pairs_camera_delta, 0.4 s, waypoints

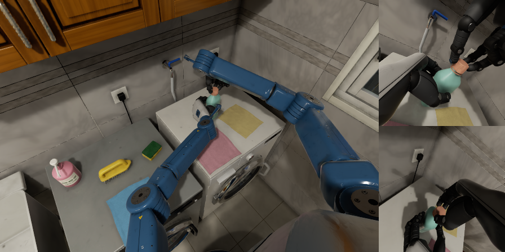R 136 -205 1084, -1 57 82, 73 -56 39, 28, tips 22 39 177, 34 88 177, 8 90 177, -15 61 79, -31 59 72. L 134 -131 1168, 57 -27 77, 77 50 -39, 56, tips 21 -27 177, 30 -104 178, 6 -105 178, -17 -103 173, -39 -102 155. Camera 949, 0 -62 -78

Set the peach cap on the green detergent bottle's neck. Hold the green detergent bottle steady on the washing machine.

R: position x=+2 y=+0 z=+1 rotation rx=-0.4 ry=+0.4 rz=+1.1 grip=-15 thumb thumb_x=+2 thumb_y=+37 thumb_z=-13 index index_x=-3 index_y=-16 index_z=-6 middle middle_x=+0 middle_y=-21 middle_z=-9 ring ring_x=+0 ring_y=+0 ring_z=+0 little little_x=+1 little_y=+0 little_z=+0 | L: position x=+0 y=+0 z=+0 rotation rx=-0.2 ry=+0.1 rz=-0.2 grip=-15 thumb thumb_x=+4 thumb_y=-32 thumb_z=-7 index index_x=-1 index_y=+17 index_z=-3 middle middle_x=+0 middle_y=+9 middle_z=-2 ring ring_x=+0 ring_y=+5 ring_z=-1 little little_x=+0 little_y=+0 little_z=+0
